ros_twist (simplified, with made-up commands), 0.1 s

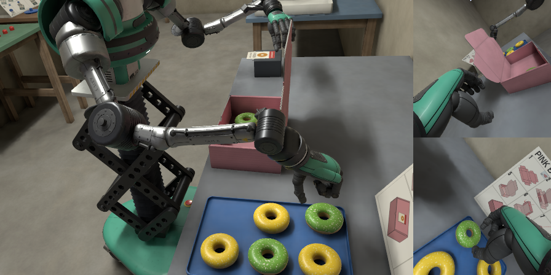R 608 -391 898, 1 -1 -100, 91 42 0, 25, tips 15 19 124, 15 74 125, 6 44 74, -10 40 66, -21 39 60. L 476 258 983, 18 -47 -86, -29 81 -50, 50, tips 15 -14 124, 21 -79 125, 4 -79 126, -13 -80 122, -28 -82 109. Base. Camera 570 -962 1442, -26 78 -56, 96 25 -10

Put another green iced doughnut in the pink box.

right_twist: {linear: {x: 0.002, y: 0.001, z: -0.144}, angular: {x: 0.00, y: 0.00, z: 0.00}}
right_gripper: {position: 0.024}
right_thumb: {thumb_x: 0.000, thumb_y: 0.000, thumb_z: 0.000}
right_index: {index_x: 0.000, index_y: 0.000, index_z: 0.000}
right_middle: {middle_x: 0.000, middle_y: 0.000, middle_z: 0.000}
right_ring: {ring_x: 0.000, ring_y: 0.000, ring_z: 0.000}
right_little: {little_x: 0.000, little_y: 0.000, little_z: 0.000}
left_twist: {linear: {x: 0.000, y: 0.000, z: 0.000}, angular: {x: 0.00, y: 0.00, z: 0.00}}
left_gripper: {position: 0.050}
left_thumb: {thumb_x: 0.000, thumb_y: 0.000, thumb_z: 0.000}
left_index: {index_x: 0.000, index_y: 0.000, index_z: 0.000}
left_middle: {middle_x: 0.000, middle_y: 0.000, middle_z: 0.000}
left_ring: {ring_x: 0.000, ring_y: 0.000, ring_z: 0.000}
left_little: {little_x: 0.000, little_y: 0.000, little_z: 0.000}
cmd_vel: {linear: {x: 0.000, y: 0.000}, angular: {z: 0.00}}
